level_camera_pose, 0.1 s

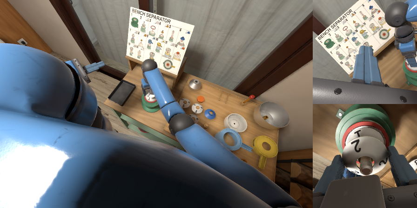R -35 686 429, 0 100 -1, 95 1 30, 77. L -235 399 383, 71 21 67, 39 67 -63, 0. Base. Camera 852, 0 90 44, 100 0 0
R491671357500600499595501530077 L441600346571521567539567437000 B500500500

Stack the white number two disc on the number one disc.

R492673357500600499595501530073
